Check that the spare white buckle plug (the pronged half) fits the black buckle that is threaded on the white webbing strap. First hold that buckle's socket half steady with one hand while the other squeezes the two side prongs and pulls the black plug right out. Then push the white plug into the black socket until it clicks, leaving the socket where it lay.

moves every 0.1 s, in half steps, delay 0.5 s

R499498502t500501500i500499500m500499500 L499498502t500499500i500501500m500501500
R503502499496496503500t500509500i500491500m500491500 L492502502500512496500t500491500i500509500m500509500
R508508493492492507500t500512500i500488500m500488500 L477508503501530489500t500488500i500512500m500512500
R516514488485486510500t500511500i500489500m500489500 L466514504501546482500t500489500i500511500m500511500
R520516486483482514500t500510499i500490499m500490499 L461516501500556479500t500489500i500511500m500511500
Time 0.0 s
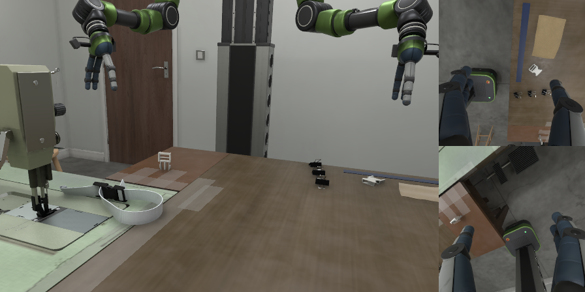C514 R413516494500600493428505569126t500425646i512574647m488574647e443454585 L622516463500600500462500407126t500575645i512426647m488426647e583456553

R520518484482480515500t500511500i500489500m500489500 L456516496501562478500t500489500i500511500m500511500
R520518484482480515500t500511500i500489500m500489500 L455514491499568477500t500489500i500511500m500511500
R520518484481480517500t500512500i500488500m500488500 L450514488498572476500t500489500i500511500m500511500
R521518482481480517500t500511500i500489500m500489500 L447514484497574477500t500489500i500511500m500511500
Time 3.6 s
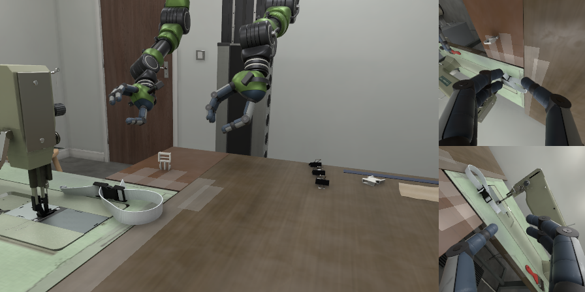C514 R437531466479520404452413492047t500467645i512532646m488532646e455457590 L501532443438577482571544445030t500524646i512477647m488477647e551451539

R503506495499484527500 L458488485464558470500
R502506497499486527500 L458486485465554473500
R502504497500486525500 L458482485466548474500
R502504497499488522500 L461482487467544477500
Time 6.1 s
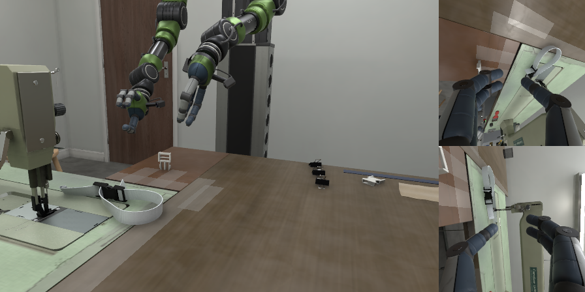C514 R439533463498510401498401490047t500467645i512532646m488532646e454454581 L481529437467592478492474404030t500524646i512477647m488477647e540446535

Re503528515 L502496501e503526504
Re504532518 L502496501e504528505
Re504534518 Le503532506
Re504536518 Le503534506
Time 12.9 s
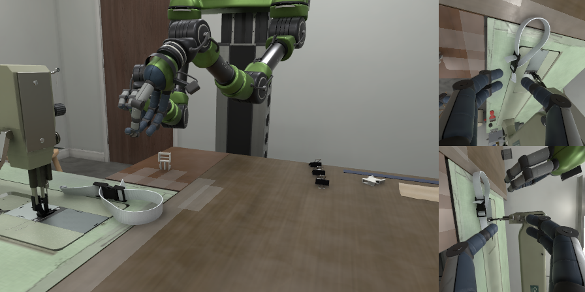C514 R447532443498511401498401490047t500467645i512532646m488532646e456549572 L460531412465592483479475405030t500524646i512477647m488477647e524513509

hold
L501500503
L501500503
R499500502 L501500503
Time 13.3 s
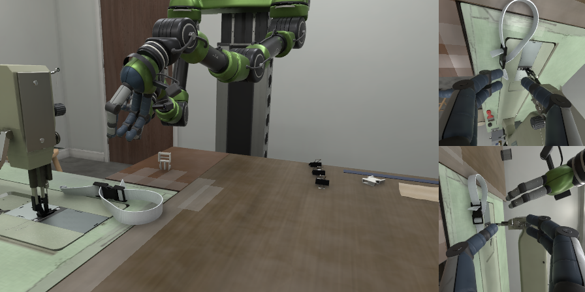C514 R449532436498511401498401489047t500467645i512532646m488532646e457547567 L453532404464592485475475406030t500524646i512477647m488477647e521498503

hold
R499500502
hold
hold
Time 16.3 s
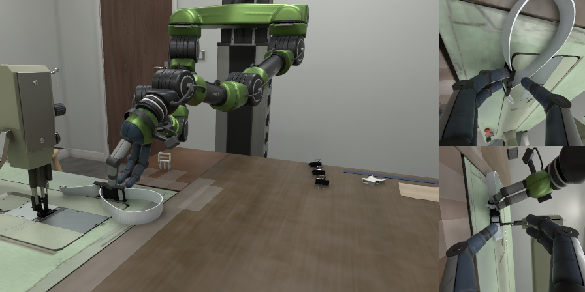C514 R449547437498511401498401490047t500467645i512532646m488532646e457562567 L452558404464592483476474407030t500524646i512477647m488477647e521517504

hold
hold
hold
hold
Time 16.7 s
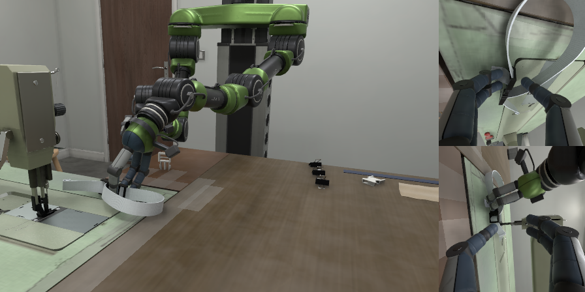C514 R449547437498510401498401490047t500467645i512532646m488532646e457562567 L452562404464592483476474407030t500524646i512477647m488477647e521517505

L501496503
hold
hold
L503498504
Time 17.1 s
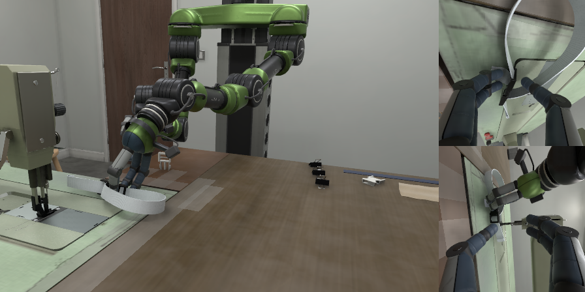C514 R449547437498510401498401490047t500467645i512532646m488532646e457562567 L452562404464592483476474407030t500524646i512477647m488477647e521517505

Lm500500499
hold
Lt500494500i500505500m500505500
Lm500504501
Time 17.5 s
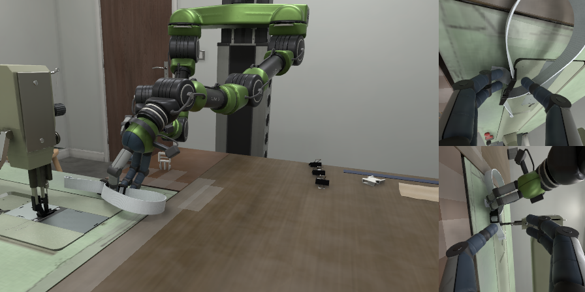C514 R449547436498510401498401490047t500467645i512532646m488532646e457562567 L452562404464592483476474407030t500524646i512477647m488477647e521517505

L501500503t500494500i500505500
Lt500494500i500505500m500505500
Lt500494500i500505500m500505500
Lt500494500i500505500m500505500
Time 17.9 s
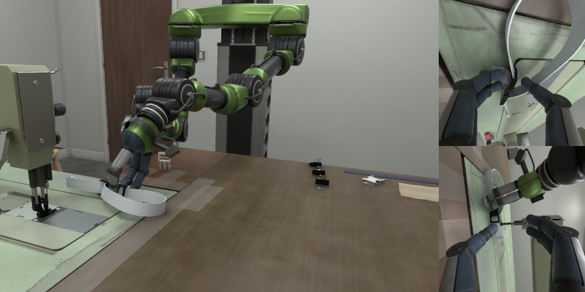C514 R449547437498510401498401490047t500467645i512532646m488532646e457562567 L452562404464592483476474407030t500524646i512477647m488477646e521517505

Lt500494500i500506500m500505500
Lt500494500i500506500m500505500
Lt500493499i500507499m500506499
L503500504t500493499i500508499m500501500
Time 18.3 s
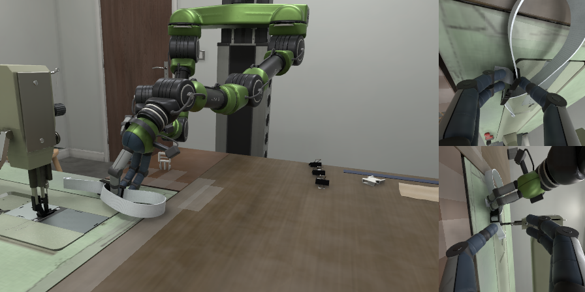C514 R449547437498510401498401490047t500467645i512532646m488532646e457562567 L452562404464592483476474407018t500518646i512483647m488482647e521517505

Lt500498499i500508499
Li500508499
Li500509499
Li500508499
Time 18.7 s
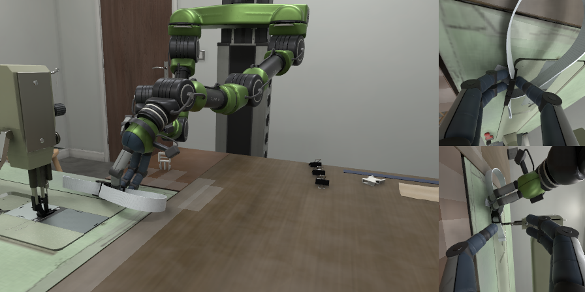C514 R449547437498510401498401490047t500467645i512532646m488532646e457562567 L452562404464592483476474407009t500513646i512486648m488486647e521517505

Lt500494498i500505498m500505499
Lt500487494i500509495m500510496
Lt500486494i500509495m500510496
hold
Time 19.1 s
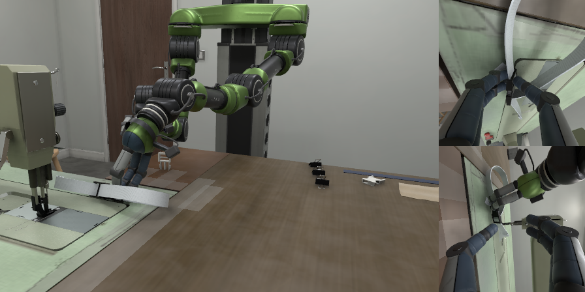C514 R449547437498510401498401490047t500467645i512532646m488532646e457562567 L452562404464592483476473407005t500511646i512491648m488486648e521517505

Lt500486494i500510495m500510496
Li500511495
Lt500485493m500511495
Lt500484493i500513494m500512495
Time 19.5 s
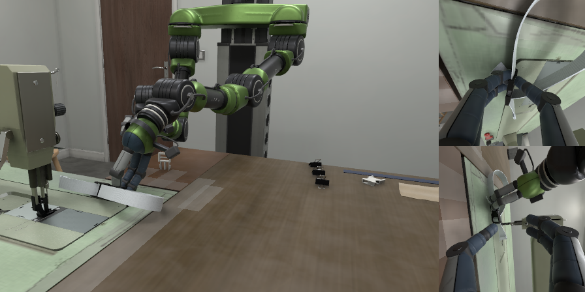C514 R449547436498511401498401490047t500467645i512532646m488532646e457562567 L452562404464592483476474407003t500511646i512494648m488487647e521517505

Lt500483492m500513495
hold
hold
Lt500481491i500515493m500513494
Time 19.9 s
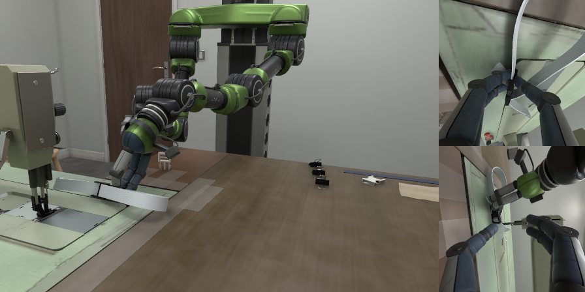C514 R449547436498510401498401490047t500467645i512532646m488532646e457562567 L452562404464592483476473407002t500510646i512494647m488488647e521517505

Lt500480490i500516492m500514493
Lt500478489i500517491m500516493
Lt500477488i500518491m500517493
hold
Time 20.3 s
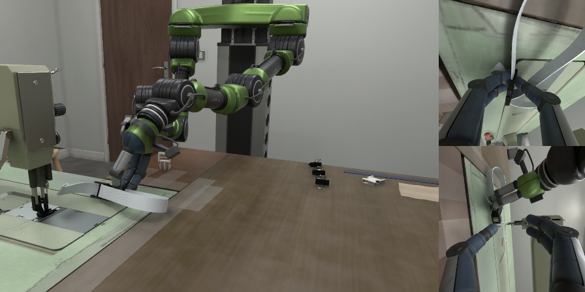C514 R449547436498511401498401490047t500467645i512532646m488532646e457562567 L452562404464592483476473407002t500510646i512494647m488489647e521517505

hold
Lm500516492
hold
hold
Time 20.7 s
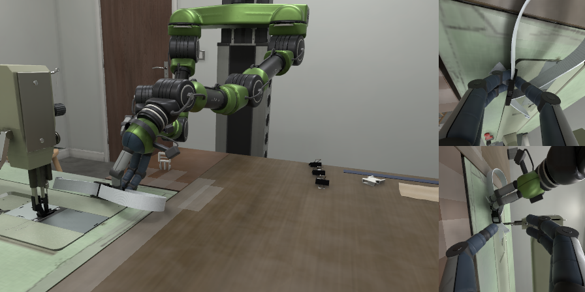C514 R449547436498511401498401490047t500467645i512532646m488532646e457562567 L452562404464592483476473407001t500510646i512494647m488489647e521517505

hold
hold
hold
hold
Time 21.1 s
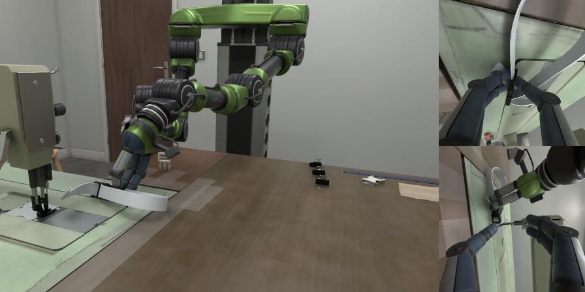C514 R449547436498511401498401490047t500467645i512532646m488532646e457562567 L452562404464592483476473407001t500510646i512494647m488490647e521517505

hold
hold
hold
hold
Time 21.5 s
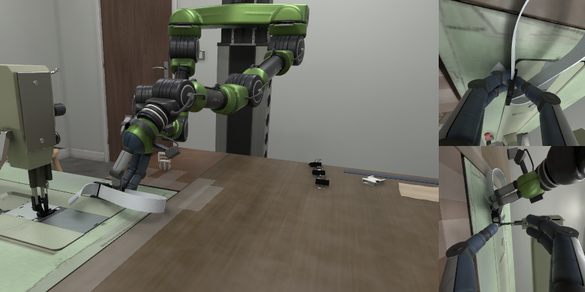C514 R449547436498511401498401490047t500467645i512532646m488532646e457562567 L452562404464592483476473407001t500510646i512494647m488490647e521517505

hold
hold
hold
hold
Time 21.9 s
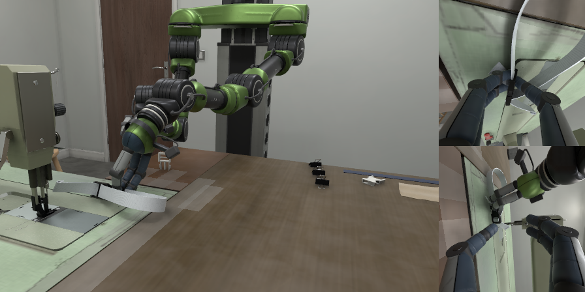C514 R449547436498511401498401490047t500467645i512532646m488532646e457562567 L452562404464592483476473407001t500510646i512494647m488490647e521517505

hold
hold
hold
hold
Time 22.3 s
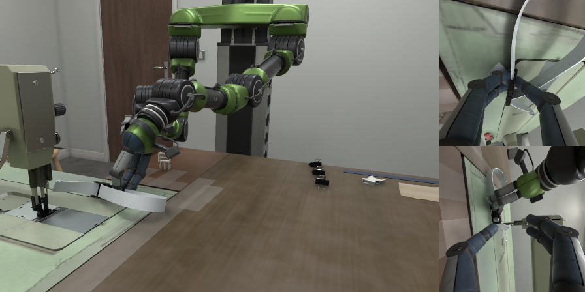C514 R449547436498511401498401490047t500467645i512532646m488532646e457562567 L452562404464592483476473407001t500510646i512494647m488490647e521517505

hold
hold
hold
hold
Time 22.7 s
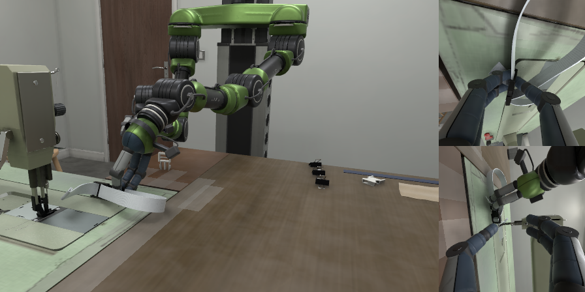C514 R449547436498511401498401490047t500467645i512532646m488532646e457562567 L452562404464592483476473407001t500510646i512494647m488490647e521517505

hold
hold
hold
hold
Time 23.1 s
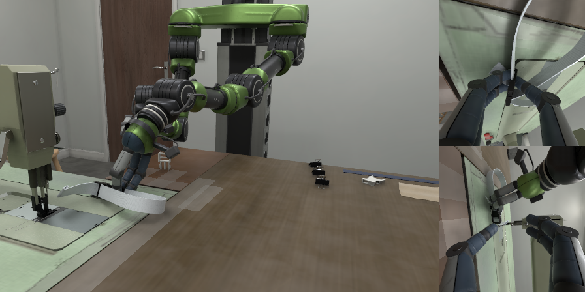C514 R449547436498511401498401490047t500467645i512532646m488532646e457562567 L452562404464592483476473407001t500510646i512494647m488490647e521517505

hold
hold
hold
hold
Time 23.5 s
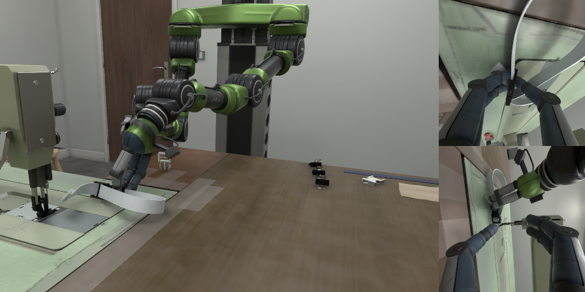C514 R449547436498511401498401490047t500467645i512532646m488532646e457562567 L452562404464592483476473407001t500510646i512494647m488490647e521517505

hold
hold
hold
hold
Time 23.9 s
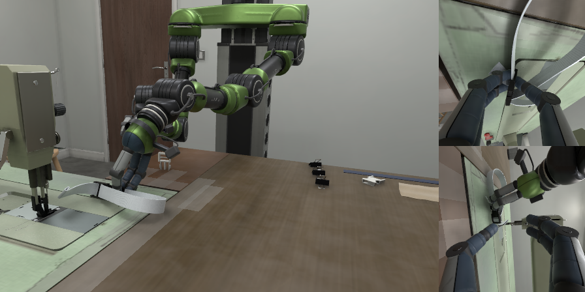C514 R449547436498511401498401490047t500467645i512532646m488532646e457562567 L452562404464592483476473407001t500510646i512494647m488490647e521517505

hold
hold
hold
hold
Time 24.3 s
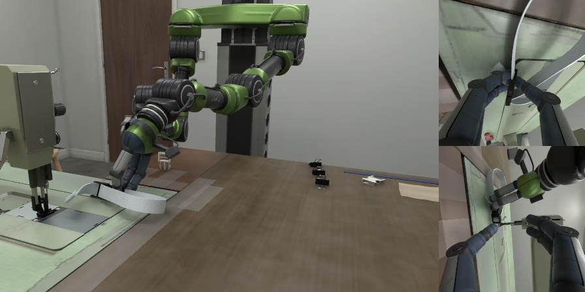C514 R449547436498511401498401490047t500467645i512532646m488532646e457562567 L452562404464592483476473407001t500510646i512494647m488490647e521517505

hold
hold
hold
hold
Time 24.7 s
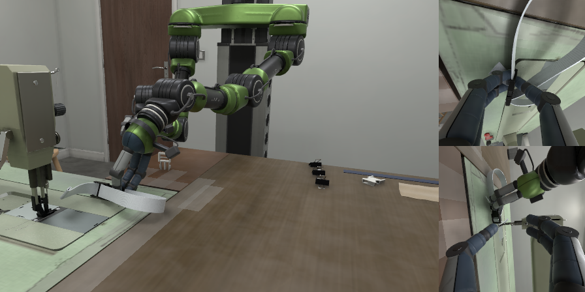C514 R449547436498511401498401490047t500467645i512532646m488532646e457562567 L452562404464592483476473407001t500510646i512494647m488490647e521517505

hold
hold
hold
hold
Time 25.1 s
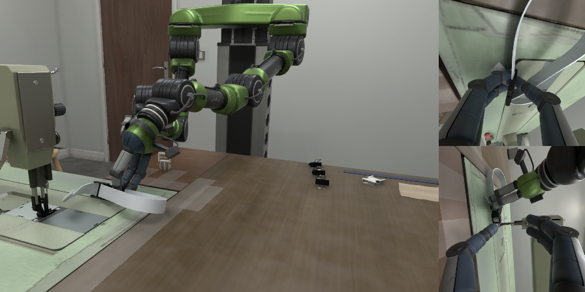C514 R449547436498511401498401490047t500467645i512532646m488532646e457562567 L452562404464592483476473407001t500510646i512494647m488490647e521517505

hold
hold
hold
hold
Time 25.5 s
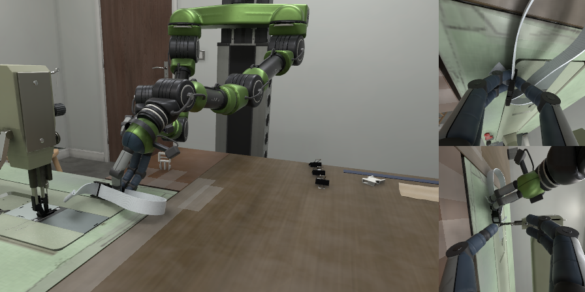C514 R449547436498511401498401490047t500467645i512532646m488532646e457562567 L452562404464592483476473407001t500510646i512494647m488490647e521517505

hold
hold
hold
hold
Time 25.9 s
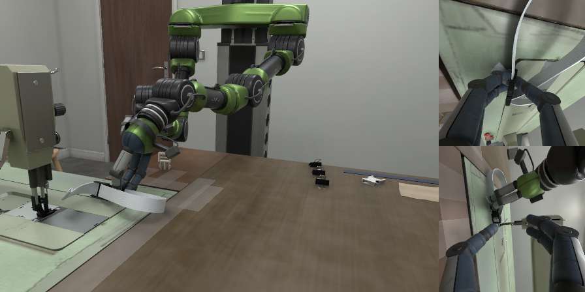C514 R449547436498511401498401490047t500467645i512532646m488532646e457562567 L452562404464592483476473407001t500510646i512494647m488490647e521517505

hold
hold
hold
hold
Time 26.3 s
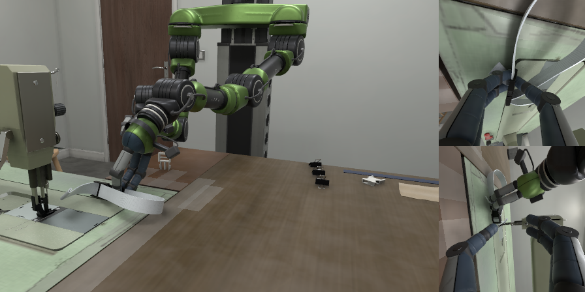C514 R449547436498511401498401490047t500467645i512532646m488532646e457562567 L452562404464592483476473407001t500510646i512494647m488490647e521517505

hold
hold
hold
hold
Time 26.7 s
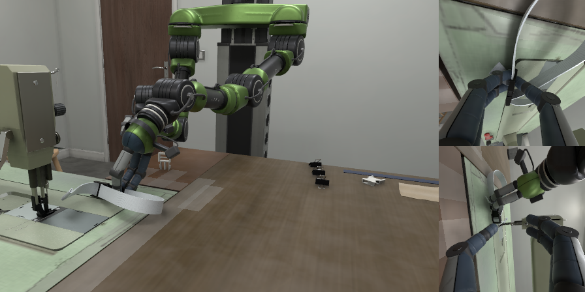C514 R449547436498511401498401490047t500467645i512532646m488532646e457562567 L452562404464592483476473407001t500510646i512494647m488490647e521517505

hold
hold
hold
hold
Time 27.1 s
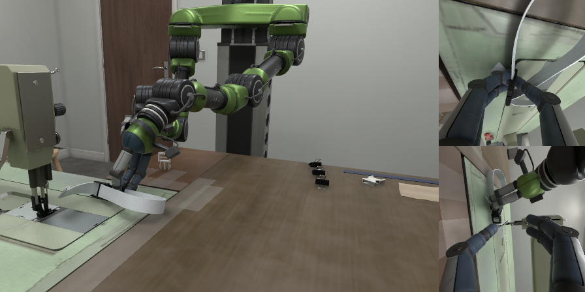C514 R449547436498511401498401490047t500467645i512532646m488532646e457562567 L452562404464592483476473407001t500510646i512494647m488490647e521517505

hold
hold
hold
hold
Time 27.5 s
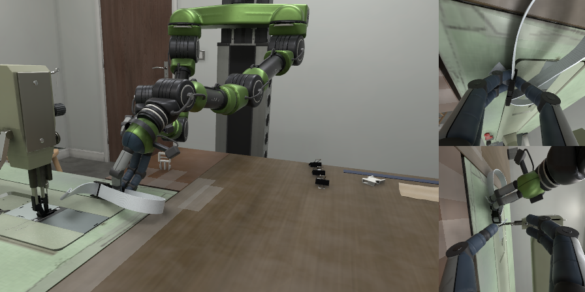C514 R449547436498511401498401490047t500467645i512532646m488532646e457562567 L452562404464592483476473407001t500510646i512494647m488490647e521517505

hold
hold
hold
hold
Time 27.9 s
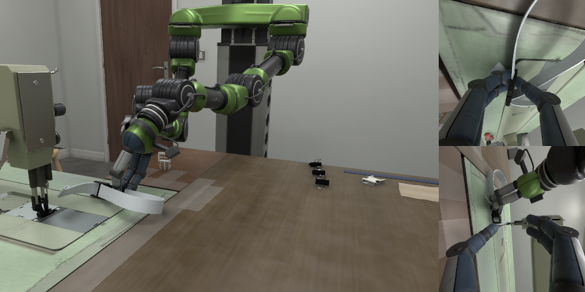C514 R449547436498511401498401490047t500467645i512532646m488532646e457562567 L452562404464592483476473407001t500510646i512494647m488490647e521517505

hold
hold
hold
hold
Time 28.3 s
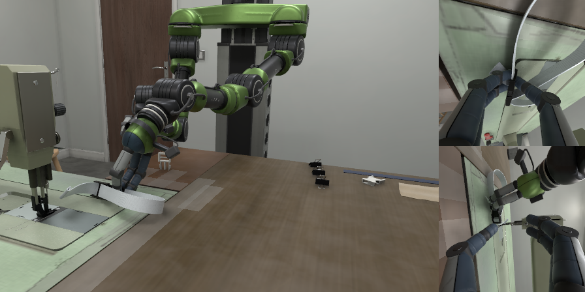C514 R449547436498511401498401490047t500467645i512532646m488532646e457562567 L452562404464592483476473407001t500510646i512494647m488490647e521517505

hold
hold
hold
hold
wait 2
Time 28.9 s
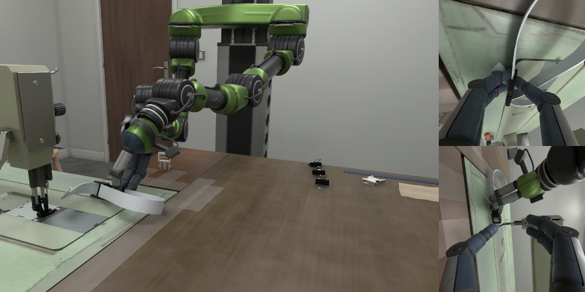C514 R449547436498511401498401490047t500467645i512532646m488532646e457562567 L452562404464592483476473407001t500510646i512494647m488490647e521517505

hold
hold
hold
hold
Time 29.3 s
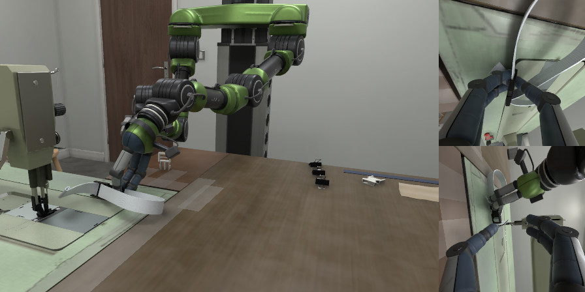C514 R449547436498511401498401490047t500467645i512532646m488532646e457562567 L452562404464592483476473407001t500510646i512494647m488490647e521517505

hold
hold
hold
hold
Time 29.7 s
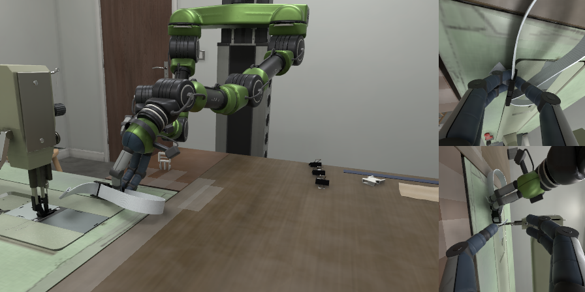C514 R449547436498511401498401490047t500467645i512532646m488532646e457562567 L452562404464592483476473407001t500510646i512494647m488490647e521517505

hold
hold
hold
hold
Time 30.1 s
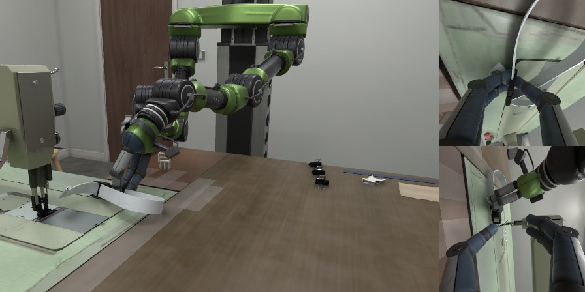C514 R449547436498511401498401490047t500467645i512532646m488532646e457562567 L452562404464592483476473407001t500510646i512494647m488490647e521517505

hold
hold
hold
hold
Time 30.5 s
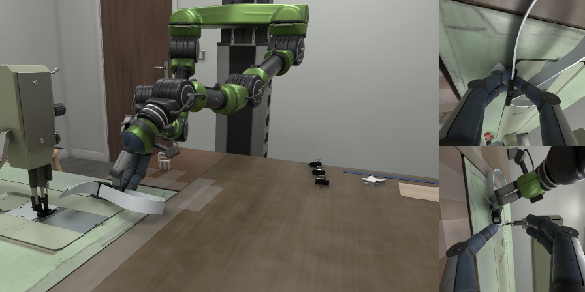C514 R449547436498511401498401490047t500467645i512532646m488532646e457562567 L452562404464592483476473407001t500510646i512494647m488490647e521517505

hold
hold
hold
Lt500483491i500512493m500512494
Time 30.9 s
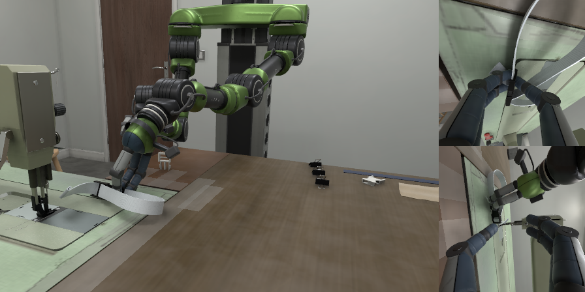C514 R449547436498511401498401490047t500467645i512532646m488532646e457562567 L452562404464592483476473407001t500510646i512494647m488490647e521517505

Lt500497497i500498498m500500498
Lt500510500i500487500m500491500
Lt500513500i500485500m500489500
Lt500514501i500485501m500490501
